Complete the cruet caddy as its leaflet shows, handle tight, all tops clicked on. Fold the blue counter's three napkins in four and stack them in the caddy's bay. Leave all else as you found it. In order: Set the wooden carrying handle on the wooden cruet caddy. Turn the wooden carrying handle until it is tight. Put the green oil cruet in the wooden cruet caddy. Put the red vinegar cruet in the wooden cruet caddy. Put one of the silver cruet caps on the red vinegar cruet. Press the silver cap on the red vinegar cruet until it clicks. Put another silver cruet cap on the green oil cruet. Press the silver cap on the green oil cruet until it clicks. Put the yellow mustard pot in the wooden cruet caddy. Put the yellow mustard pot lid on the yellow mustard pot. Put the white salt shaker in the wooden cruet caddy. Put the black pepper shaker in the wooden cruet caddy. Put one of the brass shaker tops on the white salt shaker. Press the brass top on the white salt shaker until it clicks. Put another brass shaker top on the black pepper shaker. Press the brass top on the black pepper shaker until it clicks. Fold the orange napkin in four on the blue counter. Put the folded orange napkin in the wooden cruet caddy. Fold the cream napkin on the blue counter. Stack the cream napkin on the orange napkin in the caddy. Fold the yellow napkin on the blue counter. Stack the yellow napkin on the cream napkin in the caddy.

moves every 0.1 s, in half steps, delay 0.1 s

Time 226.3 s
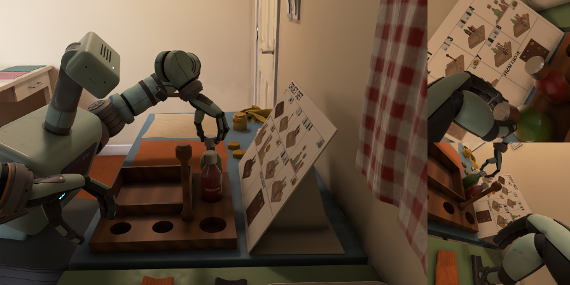C521 R451576363540591508563466570040t513513604i518566605m504565605e356578338 L494582463500600500405500532024t513481604i517444605m504444605e473552545

hold
hold
L497500503
L499504501
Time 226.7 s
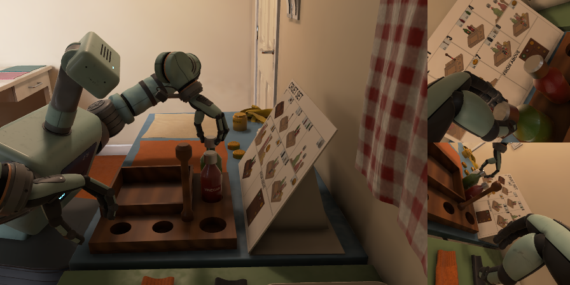C521 R451576363540591508563466570040t513513604i518566605m504565605e356578338 L494583463500600500405500532024t513481604i517444605m504444605e473552545

L499506501
L497506503
L497504503
L499506501
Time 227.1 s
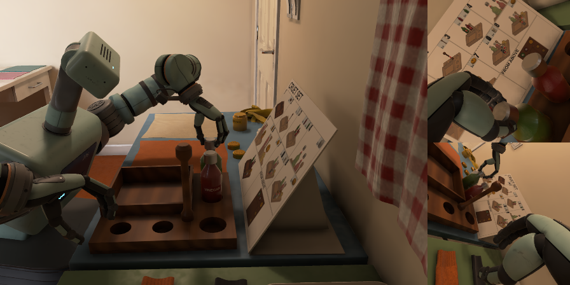C521 R451576363540591508563466570040t513513604i518566605m504565605e356578338 L494584463501600500405501532024t513481604i517444605m504444605e474553545

hold
hold
L499502504
L499498504
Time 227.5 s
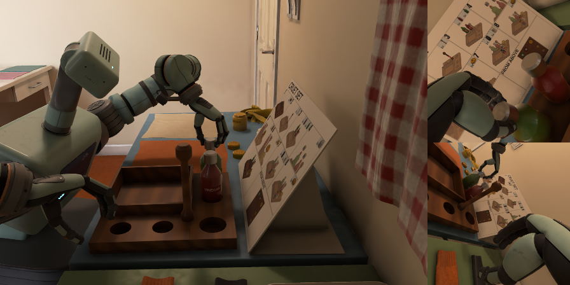C521 R451576363540591508563466570040t513513604i518566605m504565605e356577337 L494584463501600500405500532024t513481604i517444605m504445605e474553545

L499496501
L497494503
L497490503
L497490503
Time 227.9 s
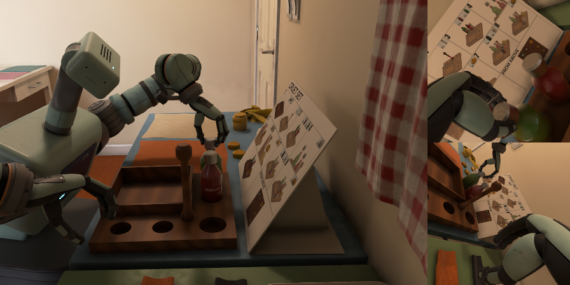C521 R451576363540591508563466570040t513513604i518566605m504565605e356578337 L494583463500600500405500532024t513481604i517444605m504444605e474553545

L497492503
hold
hold
hold
L499492501
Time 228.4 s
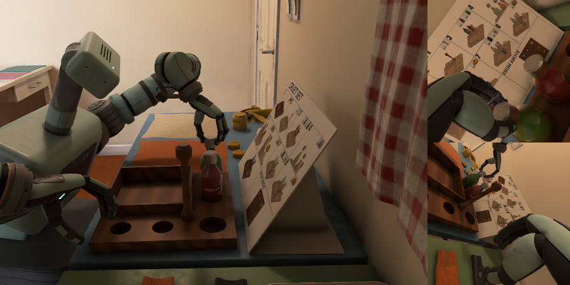C521 R451576363540591508563466570040t513513604i518566605m504565605e356578338 L494583463500600500405500532024t513481604i517444605m504444605e473552545

L499486501
L497484503
L497484503
hold
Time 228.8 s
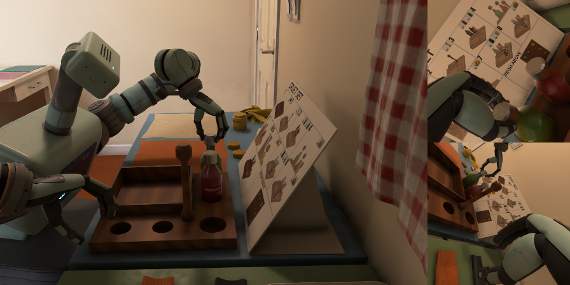C521 R451576363540591508563466570040t513513604i518566605m504565605e356578338 L494580463500600500405500532024t513481604i517444605m504444605e473551545

hold
L499498501
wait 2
L497500503
L497506503
